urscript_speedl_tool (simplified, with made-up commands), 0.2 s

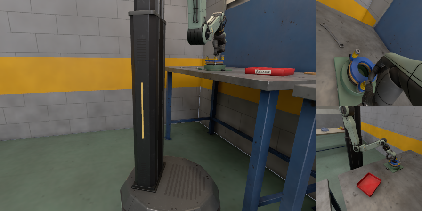R 427 -21 1339, 1 100 -1, 51 0 86, 3, tips 22 40 128, 24 71 131, 8 52 83, -13 48 74. Base. Camera 942, 0 26 97, 100 -1 0

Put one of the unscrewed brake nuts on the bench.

speedl(in_tool([0.003, 0.006, -0.001, 0.02, 0.02, -1.30]), a=5)
rq_move(255)
set_thumb([0.000, 0.000, 0.000])
set_index([0.000, 0.000, 0.000])
set_middle([0.000, 0.000, -0.014])
set_ring([0.000, 0.005, -0.009])
set_base([0.000, 0.000, 0.00])
